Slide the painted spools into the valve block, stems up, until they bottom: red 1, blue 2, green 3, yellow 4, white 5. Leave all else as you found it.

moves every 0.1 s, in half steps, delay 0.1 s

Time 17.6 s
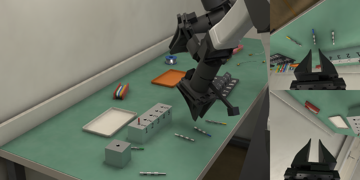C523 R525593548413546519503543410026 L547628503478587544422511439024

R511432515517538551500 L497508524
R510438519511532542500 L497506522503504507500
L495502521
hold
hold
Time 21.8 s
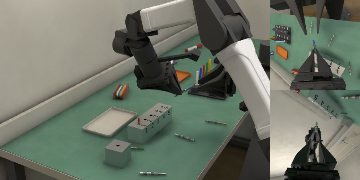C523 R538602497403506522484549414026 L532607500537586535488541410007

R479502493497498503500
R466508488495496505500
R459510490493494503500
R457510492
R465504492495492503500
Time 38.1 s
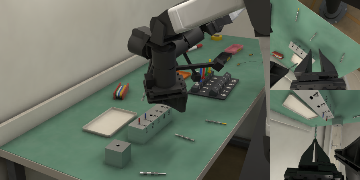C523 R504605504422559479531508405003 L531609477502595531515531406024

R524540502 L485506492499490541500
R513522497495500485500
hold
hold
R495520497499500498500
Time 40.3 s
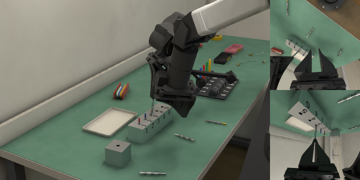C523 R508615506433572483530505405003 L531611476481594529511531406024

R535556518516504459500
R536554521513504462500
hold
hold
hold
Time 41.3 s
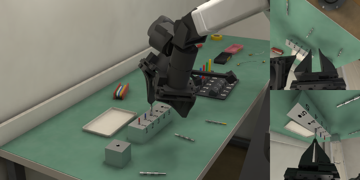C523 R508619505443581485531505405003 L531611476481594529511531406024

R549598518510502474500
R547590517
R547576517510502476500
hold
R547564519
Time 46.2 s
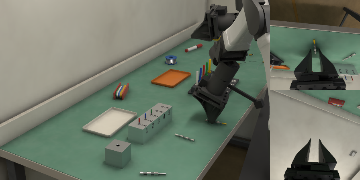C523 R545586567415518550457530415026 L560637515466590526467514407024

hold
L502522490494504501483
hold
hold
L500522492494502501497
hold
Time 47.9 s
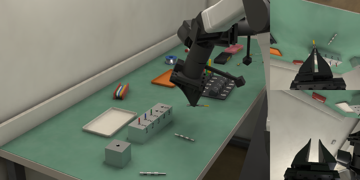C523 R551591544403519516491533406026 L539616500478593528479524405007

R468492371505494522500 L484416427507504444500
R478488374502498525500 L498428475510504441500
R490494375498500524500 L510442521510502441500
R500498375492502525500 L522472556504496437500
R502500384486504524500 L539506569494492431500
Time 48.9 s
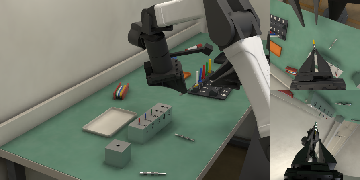C523 R548603505401512503502537407026 L537608507527592529500530405007

hold
hold
hold
R478494491499500504500 L509500506
R468502486499496504500
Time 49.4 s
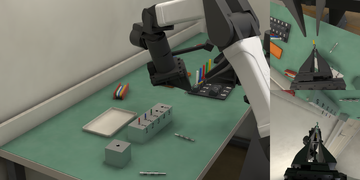C523 R546602507401509506498535407026 L540607507532591528503528404007

R462506487499494504500
R462506487
R468500488
R473492485
R477488484
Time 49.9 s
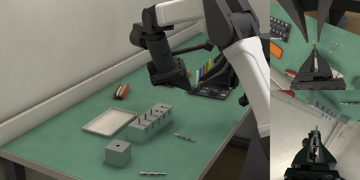C523 R541605507401510506498536407026 L540607507532591528503528404007

hold
hold
hold
R488492491499496504474
hold
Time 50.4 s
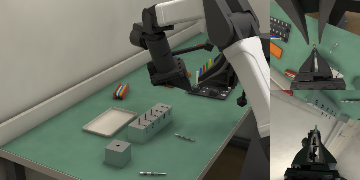C523 R541604506400509505499535406026 L540607507532591528503528404007

hold
hold
L508500508497498493513
hold
hold
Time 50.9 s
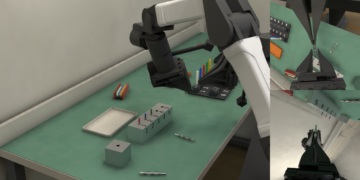C523 R541604506400509505499535406003 L540607507532591528503528404019

L506502508
R488490489498496501500 L503502505497500493504
R480476481493492494500 L479490491496500499500
R471460473488488483500 L451478474497502505500
R466448471483486469500 L434468448502506519500
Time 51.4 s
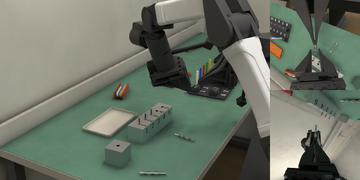C523 R540604506401510504500536407003 L539606507532591528503528404023

R463446473481484459500 L424470419506510534500
R459482480486482445500 L429486389506514546500
R454538493493482433500 L445494376508520555500
R436574520499484426500 L456508381506524561500
R415590554502490422500 L472530389500526560500
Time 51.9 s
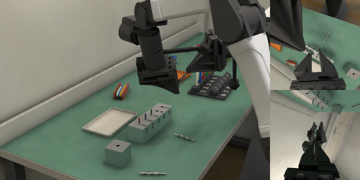C523 R529592498404526489517521404003 L528603494516593533496534406024

R410608586504496423500 L499552399492528554500
R417604610503504427500 L532566409485532546500
R441604628509514434500 L565568423481534537500
R459600640515524444500 L588568432479534530500
R473574617513522460500 L587570451483532531500
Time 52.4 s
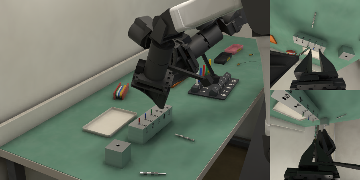C523 R513607506424561478531503405003 L525613482484592536472531409023

R503548548505506468500 L539558482496524542500
R514532503 L498530501508514545500
R510522494502494484500
R507518496
hold
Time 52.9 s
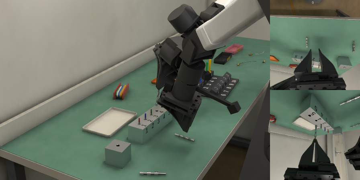C523 R513611513431570483526502404003 L533622477477591533460522411023

R502514492
R494522490502488499500
R488532489504482501500
R488540489506482501500
R488542489504484501500
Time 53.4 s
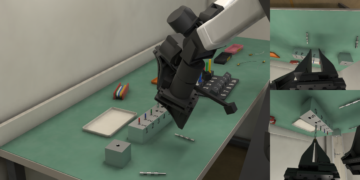C523 R514613513432571482529503404003 L531621479473589536459523412023

R490534491502488500500
hold
hold
hold
R508512502500498498500
R521508509503500497500
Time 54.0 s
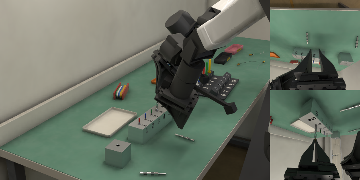C523 R513616512433571481532505406003 L531621479473589536459523412023

R530512513503502495500
R536520514505500489500
R538534513507500479500
R535546510510500467500
R535550510511500461500
R533552510512500458500
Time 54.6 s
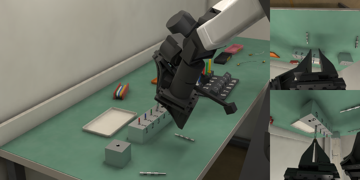C523 R513616513433572481532505406003 L531621479473589536459523412023

R537556511510500457500
R539554511510500459500
R540554511509500463500
hold
hold
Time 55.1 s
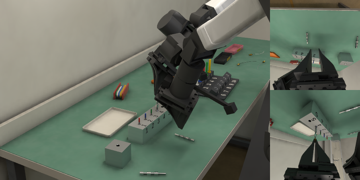C523 R512617512441579483533504406003 L531621479473589536459523412023

hold
R556574517509502469506
R567600520512502466500
R567608522510500465500
R564610523
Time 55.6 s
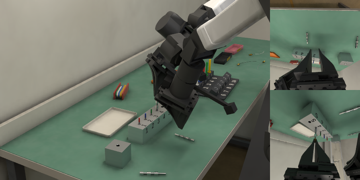C523 R513618512442580484533505406003 L531621479473589536459523412023

R559606520509500469500
R554602517509502471500
R552596516
hold
hold
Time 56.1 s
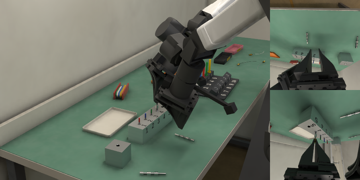C523 R513623512442580484533505406003 L531621479473589536459523412023

hold
R538564513506500481500
R524564510503500486500
R521566507503500488500
R519566506
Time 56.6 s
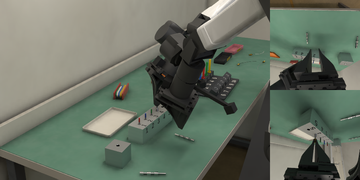C523 R512625512442580484533504406003 L531621479473589536459523412023

hold
R519548506504500491500
hold
hold
R521548509504500491513
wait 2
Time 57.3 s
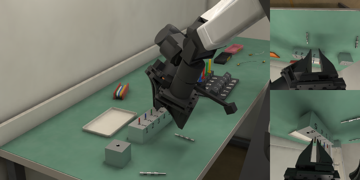C523 R513627512443580484533504406016 L531621479473589536459523412023

hold
R513532507502500492510 L498492501
R511502507501500496500 L515492499500504508500
R511466507499500498500 L535492498496506507500
R509428504496500501500 L554494496494506507500
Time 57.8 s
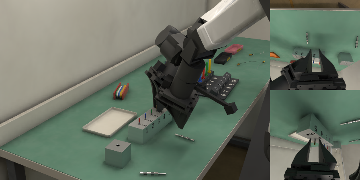C523 R513628513443580484533504406026 L532621479472589536458523412023

R510392511493500504500 L559498501494508507500
R516368539489502504500 L536516531493514513500
R515360567485504501500 L508538563492522519500
R514392579479512491500 L480552577491522521500
R518440574475518476500 L458554583494520519500
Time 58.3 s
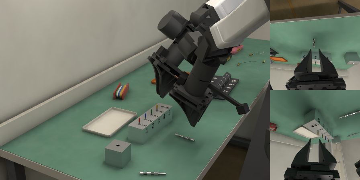C523 R515615518443580483530501405026 L541623483473589536448518416023

R509484541473522465500 L450534575502516519500
R502508509470524460500 L451514559506512518500
R498522489473520465500 L463502543
hold
L479498522
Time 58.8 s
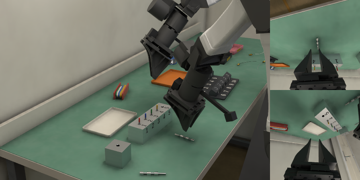C523 R511608527448583480517487402026 L537631492471589536441513420023

hold
L485502513501500506500
R504510493 L492520492489498504500
L499542471480496499500
L502552464476496497500
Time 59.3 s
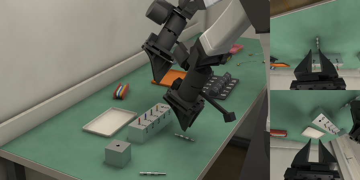C523 R514611526453585478514483402026 L536631492470589536440512421023

L505554462477496495500
L506546466479496495500
L504536472
L501528478486498499500
hold
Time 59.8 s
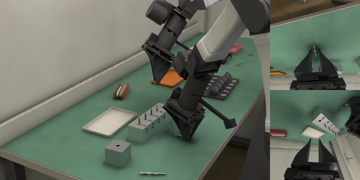C523 R514611526453585478514483402026 L537638489472592528441507419023

L500520484
hold
L500520484490498500483
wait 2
L504518491493498496497
hold
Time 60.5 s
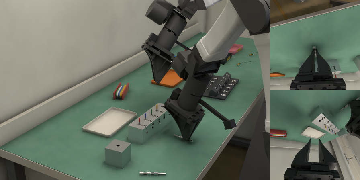C523 R514611526453585478514483402026 L536638488471592526442504419007

hold
R502508492494502492500 L505512495497500497500
R508506483486504482500 L500480510507500504500
R517504473476504472500 L496442528522502513500
R525502463468506462500 L491416539531506526500
R537500457462508452500 L489396547538508540500
R550498454457510445500 L487400548537508552500
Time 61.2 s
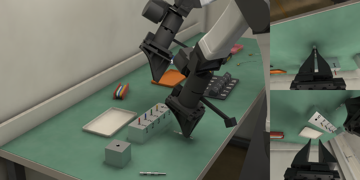C523 R513609523458586472512475404026 L536633489468589531441507420007

R556492452454512442500 L485420540532506557500
R561486451454512440500 L483440529526504557500
R563482449455514438500 L480448522523502559500
R559480450458514443500 L479442522523500561500
R557482450461514448500 L478432526527500562500
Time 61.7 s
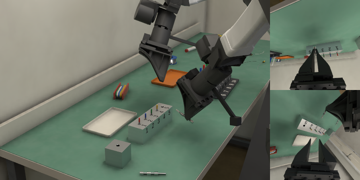C523 R519606516478586455498453412026 L537623495449572547435502424007

R557484448469510456500 L478426524530498558500
R556492445477506466500 L479426520529496554500
R537504447484504480500 L481436512525494543500
R519516453488502491500 L483446510
R507512463492502498500
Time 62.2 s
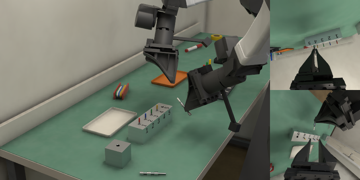C523 R526604509491582444486443419026 L537617497433551554434493425007

R490498473492502506500
hold
hold
R497500487497500505500
R504514484500500502500
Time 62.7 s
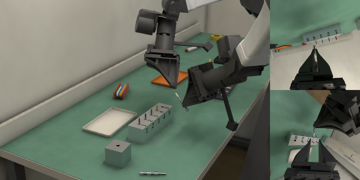C523 R526606506491582443486442420026 L535614498430546555436493424007

R508542481503500497500
R508562481504500493500 L499482498
R504558482504500493500
R499552487
hold
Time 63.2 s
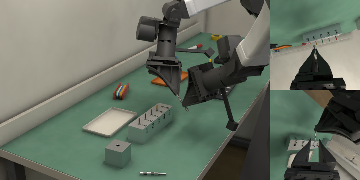C523 R528611503494582443485443419026 L535614498430546555436493424007

hold
hold
hold
R500534498505502495474
hold
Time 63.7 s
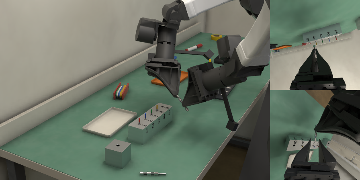C523 R527612503493582443486443419015 L535614498430546555436493424007

hold
hold
L499482498505498505513
hold
hold
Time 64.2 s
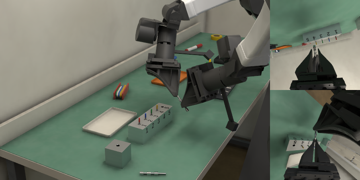C523 R527612503493582443486443419003 L535614498430546555436493424020

hold
R502530500505500495500 L499482498505500505506
R497518505508496508500 L503482497505498503500
R489504510513492524500 L505478495504496501500
R482496514518488539500 L506470499506496499500
R473482518525484553500 L507462504508496500500
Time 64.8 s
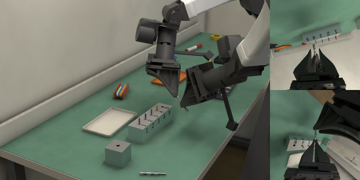C523 R527614504492583445487444418003 L535613498430545555436493424026

R462462520528482564500 L508460502
R449450523530482573500 L508460502
R447452527532484573500 L508458502
R448460531533488571500 L508458500
R451464534535490570500 L510458500
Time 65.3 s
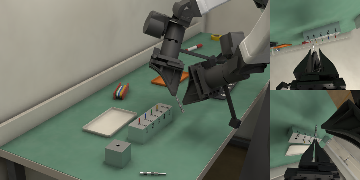C523 R526612506476585454506454411003 L537611497430545555436494423026

R453462536537492568500 L510458500
R453454536537494570500 L510460500
R453446536537496570500 L508460500
R454444539537498570500 L506462499
R457448541538500566500 L506464499
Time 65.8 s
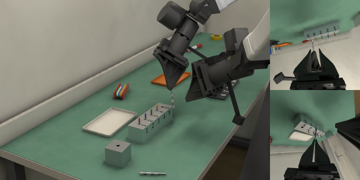C523 R523611511452582468522476405003 L539608496430545555436494424026

R464464541536500558500 L506464499
R469482536532502547500 L506464499
R472494531527502535500 L506464501
R476496523521502525500 L504464501
R480488516 L503466503
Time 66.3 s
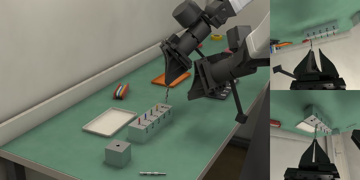C523 R520611518433572482526500403003 L540607495430545555436494423026

hold
R486482505
hold
R495492503
R493514504505500503500
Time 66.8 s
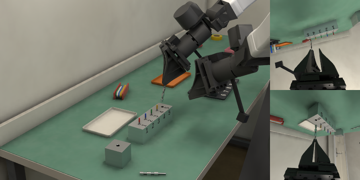C523 R518610519430570485525504403003 L540606495430546555436493423026

R490538508509500498500
R490548508509500496500
R492558508508500494500
R494550509
hold
